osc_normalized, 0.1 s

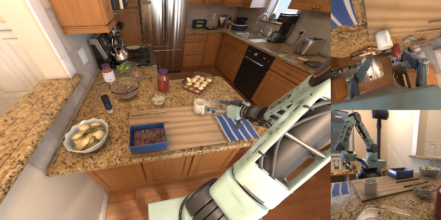R 519 -260 1061, 85 32 -42, -35 94 0, 112. Base. Camera 2 122 1552, 72 -12 -68, -16 -99 0

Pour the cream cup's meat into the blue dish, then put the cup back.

done
